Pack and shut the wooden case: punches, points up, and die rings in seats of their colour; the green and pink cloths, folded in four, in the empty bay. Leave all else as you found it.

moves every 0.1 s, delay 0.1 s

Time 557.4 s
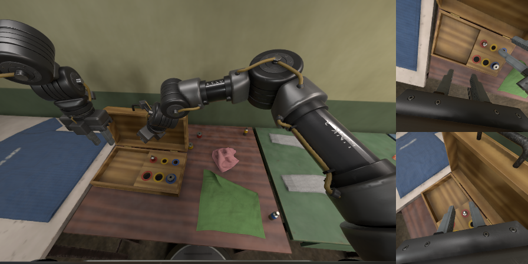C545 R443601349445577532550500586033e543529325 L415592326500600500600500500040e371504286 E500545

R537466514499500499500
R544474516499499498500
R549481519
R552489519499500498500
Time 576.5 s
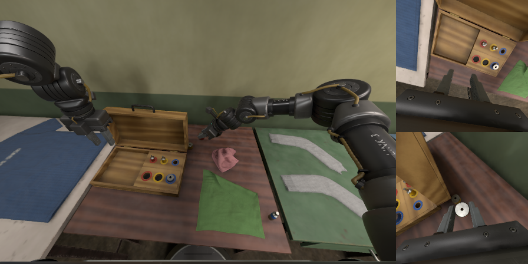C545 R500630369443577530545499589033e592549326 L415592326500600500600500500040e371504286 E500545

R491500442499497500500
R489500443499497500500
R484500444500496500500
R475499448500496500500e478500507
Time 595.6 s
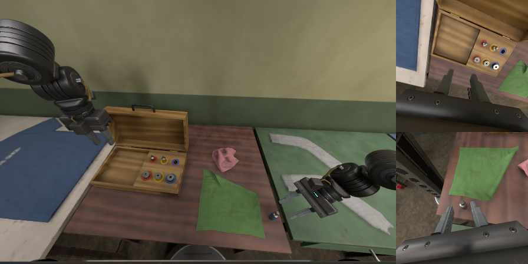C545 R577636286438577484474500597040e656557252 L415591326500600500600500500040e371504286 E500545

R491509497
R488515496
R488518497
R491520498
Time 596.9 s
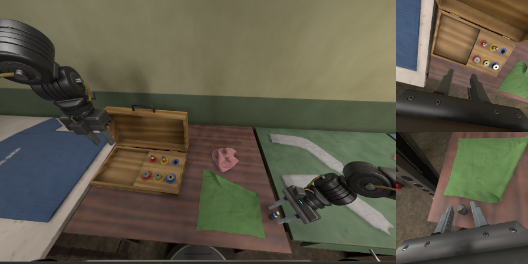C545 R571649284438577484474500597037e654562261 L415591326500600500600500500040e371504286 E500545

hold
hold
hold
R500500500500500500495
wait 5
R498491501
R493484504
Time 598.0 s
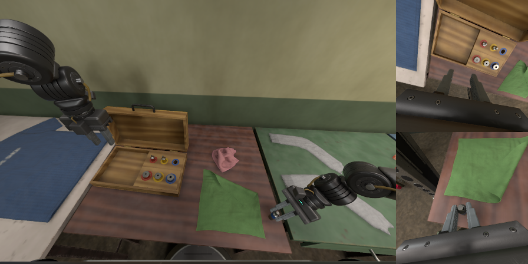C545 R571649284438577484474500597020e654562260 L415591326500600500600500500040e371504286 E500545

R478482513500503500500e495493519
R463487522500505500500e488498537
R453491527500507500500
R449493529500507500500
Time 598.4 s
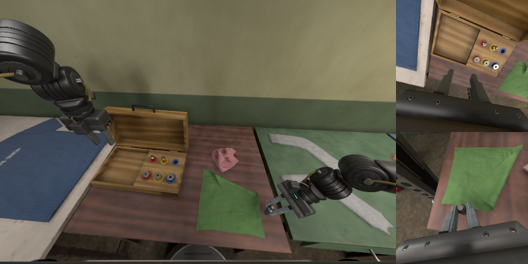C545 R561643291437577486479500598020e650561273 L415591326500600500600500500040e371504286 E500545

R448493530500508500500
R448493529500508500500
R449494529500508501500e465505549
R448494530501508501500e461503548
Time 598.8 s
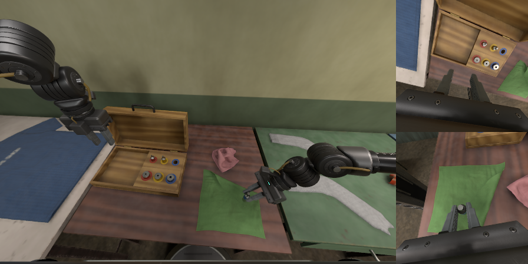C545 R541641302437577493489501599020e638563293 L415591326500600500600500500040e371504286 E500545

R448494531501508500500
R448493530500508500500
R448493530500507500500
R449494529501507500500
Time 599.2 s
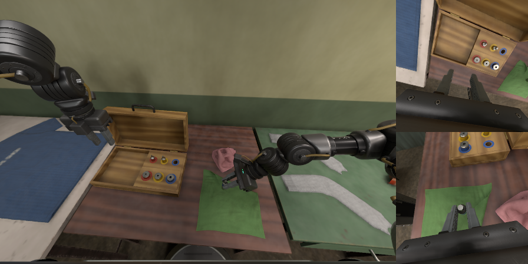C545 R520639314436577499500501600020e620564310 L415592326500600500600500500040e371504286 E500545

R449494530501508500500e452499532
R449494530500508501500e449495529
R449493530500508501500e450496525
R449494529500507500500e449499521
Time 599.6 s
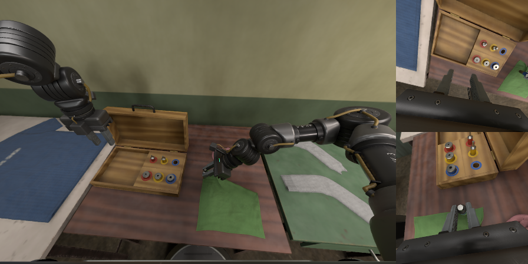C545 R499636326436577506510501600020e600563322 L415592326500600500600500500040e371504286 E500545

R449493529501507500500e448498518
R450494529501508500500e447497515
R453494528501508500500e451496512
R457495526501507500500
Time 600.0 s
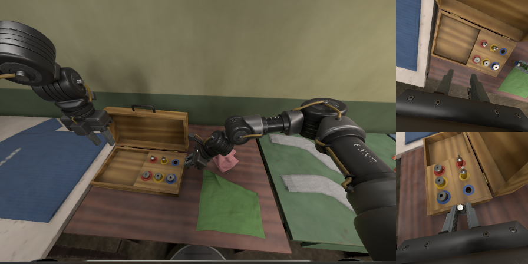C545 R478634337437577513520500598020e579562328 L415592326500600500600500500040e371504286 E500545

R470501518
R483507511500503500500
R495508504
hold
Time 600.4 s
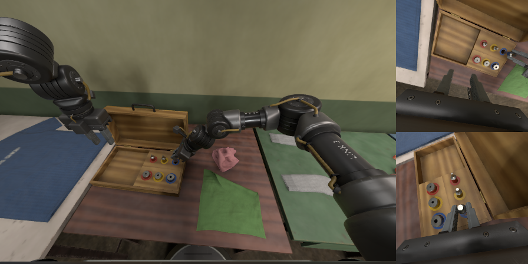C545 R467635344438577516526500597020e570563330 L415591326500600500600500500040e372504286 E500545

hold
hold
hold
hold
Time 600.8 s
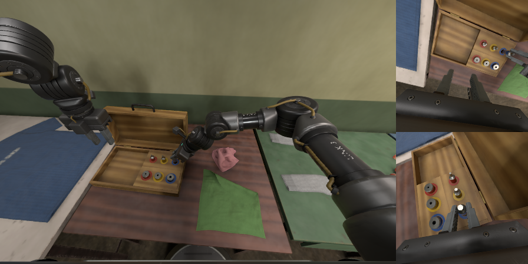C545 R467635344438577517526500597020e570563330 L415591326500600500600500500040e371504286 E500545

hold
hold
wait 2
R501503499
R501507499
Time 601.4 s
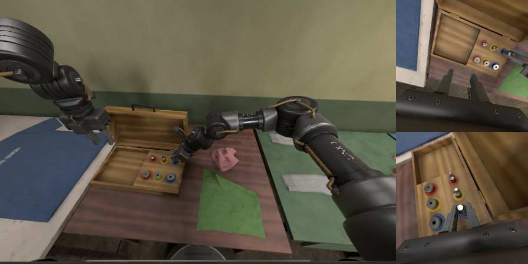C545 R467635344438577517526500597020e570564330 L415591326500600500600500500040e371504286 E500545

R501510499
R500509500
R500511499
R500514499
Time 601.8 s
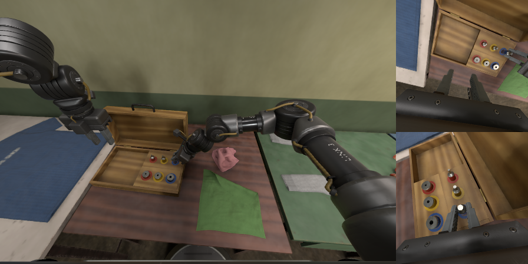C545 R467639344438577517526500597020e570567329 L415591326500600500600500500040e371504286 E500545

R500516499
R500514500
R500509500
R501503500
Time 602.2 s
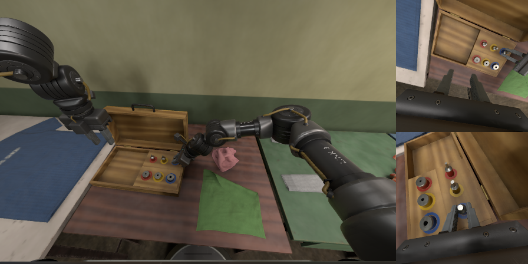C545 R467645344438577517526500597020e569571329 L415591326500600500600500500040e371504286 E500545

hold
hold
hold
R501502500500500499513 L504501501500497500489
L508503502500493500500
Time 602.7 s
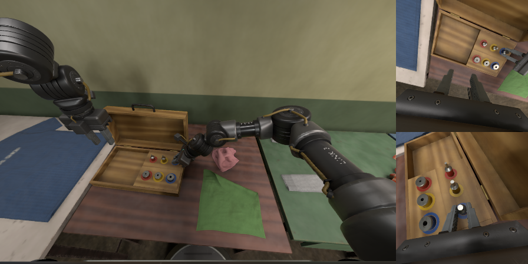C545 R467645344438576517526500597020e570571329 L415591326500600500600500500040e372504286 E500545

L514506503500488500500
R500499500 L518507504500484500500
R500492500 L521508504500482500500
R501483499 L522509504500481500500
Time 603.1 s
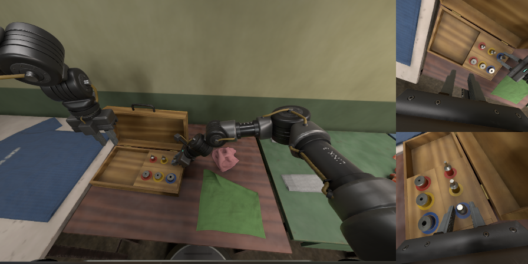C545 R467645344438577517526500597033e569570329 L421593327500600500598500518029e376504291 E500545

R507472498499499499500 L523509504500480500500
R514465496499498496496 L523509504500480500500e518500518
R528467491498495492500 L523509504500480500500e518500517
R540473487497493488500 L523509504500480500500e517501516
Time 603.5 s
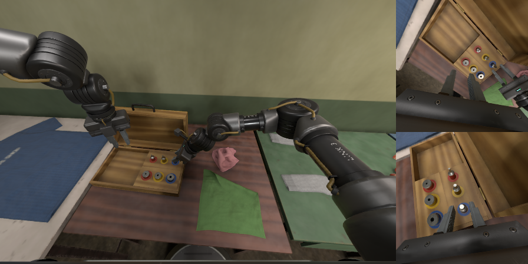C545 R471634342441579515524500597033e573559330 L430598329500600500590500544029e383505298 E500545

R549480485497492486500 L522509504501480500500
R553482485497492484500 L523509504500480500500
R554484485497492484500 L522509504500480500500
R553484485497491484500e515461492 L523509505500480500500
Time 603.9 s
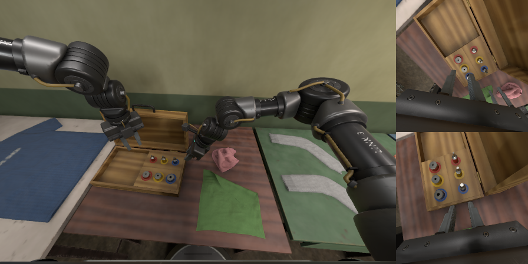C545 R490626337456589507514499599029e581544328 L439602331500600500574500567029e390507305 E500545

R554484485498491484500e514463491 L522510505500480500500
R555483485499491483500 L522510504500479500500
R555482485499492483500 L523509504501479500500
R553483485499492484500 L523509504501480500500
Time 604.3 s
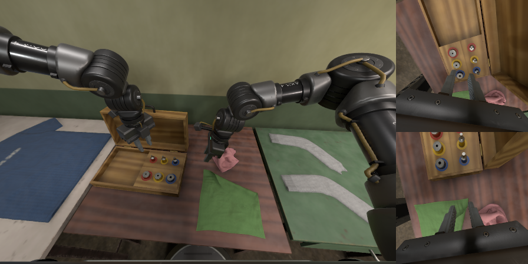C545 R512620331476597501502499600029e587531324 L448606333500600500552501586029e398510311 E500545

R551483487500492484500 L522509504500481499500
R546485488500492486500 L522509505500480499500
R535488491500494489500 L521509504500481500500e520506510
R524492494500496492500 L520508504500482500500e520505508
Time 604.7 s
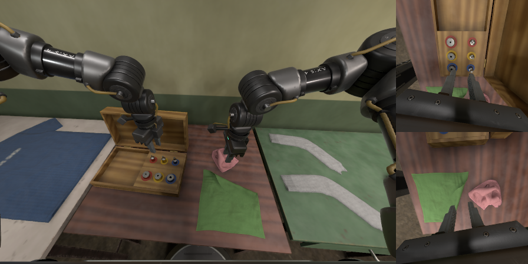C545 R531613326495600500491500600029e592522320 L457610335500600500526500597029e406514316 E500545

R513496497 L516506503500486500500
L510504502500491500500
L504502501500496500500
hold
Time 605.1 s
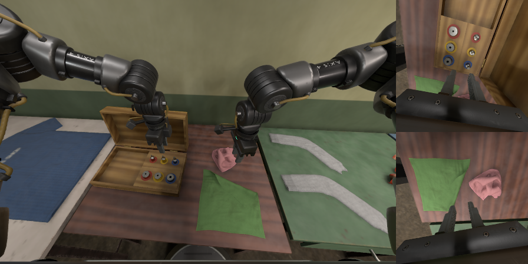C545 R535611325500600500489500599029e592519319 L462611336500600500509500600029e410514318 E500545

L500500500
hold
hold
B496500496
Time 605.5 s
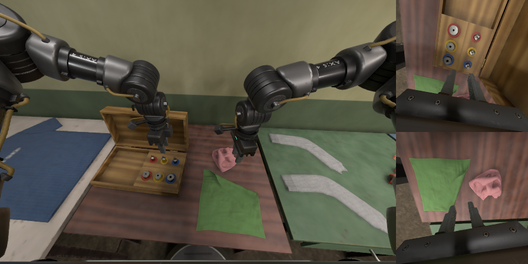C545 R535611325500600500489500599029e592520319 L463611336500600500509500600029e410515318 E500545

B483500484
B467501469
R502498494 L502497495501500500500 B457502458
B457502458
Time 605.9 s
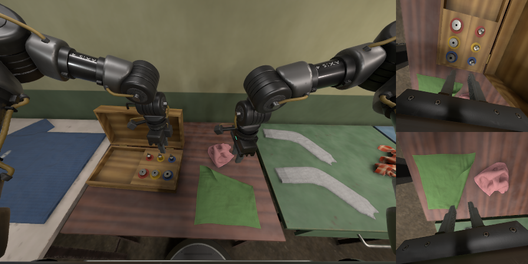C545 R536611324500600499489501599029e592519316 L463612335500600499509501600029e411514316 E500545

B466501469
B483500486
R495503509 L495505508
R495504510
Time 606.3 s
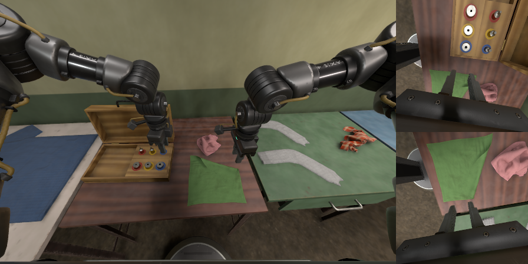C545 R535611326500600501489499599029e592520320 L463611337500600501509499600029e410515319 E500545

hold
hold
hold
hold
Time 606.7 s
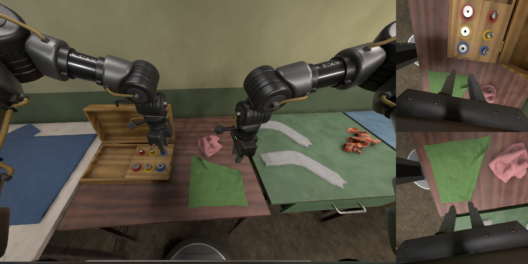C545 R535611325500600500489500599029e591520320 L463611336500600500509500600029e410515319 E500545

hold
hold
hold
hold
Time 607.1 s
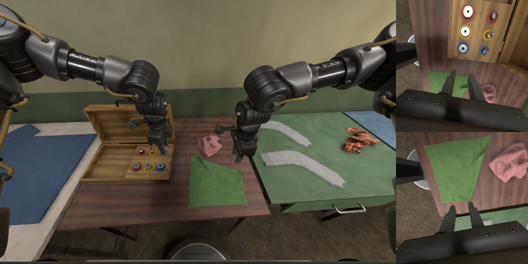C545 R535611325500600500489500599029e592519318 L463612336500600500509500600029e410514317 E500545

R501506498
R500516500
R499530501
R499539500
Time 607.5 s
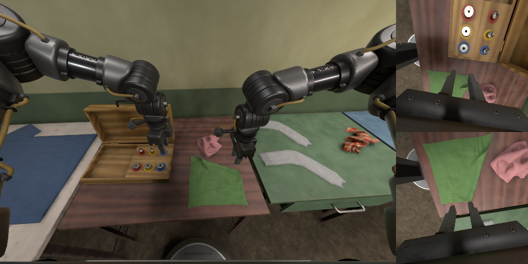C545 R535617325500600500489500599029e591524321 L463611336500600500509500600029e410514318 E500545

R500546499
R500549499
R500548499
R500542499e495531507 L500501500
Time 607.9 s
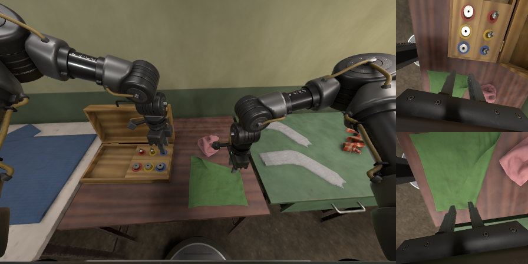C545 R535636325500600500489500599029e589539326 L463611336500600500509500600029e410514318 E500545

R500532499 L503505503500497500500
R500521500 L508511506500493500500
R500511500 L515519510500488500500
L520524514500483500500
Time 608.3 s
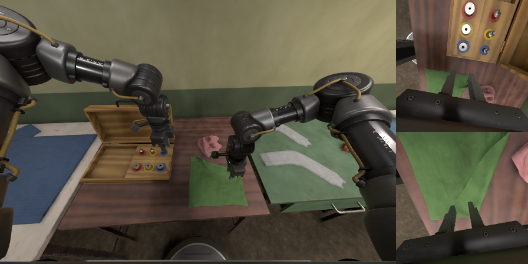C545 R535646325500600500489500599029e588547327 L466616338500600500500500600029e414518320 E500545

R500500500 L523528516500481500500
L523530517500480500500
L523531517501480500500
L523531517501480500500
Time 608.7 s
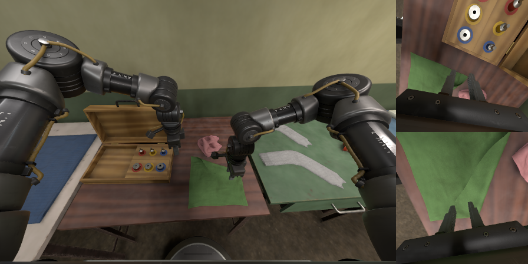C545 R535646325500600500489500599029e588547327 L475628345500600500473500596029e424529326 E500545

L524531517501479500500
L524530517500480500500
L523529516501480500500e528526504
L521527515501482500500e527523502
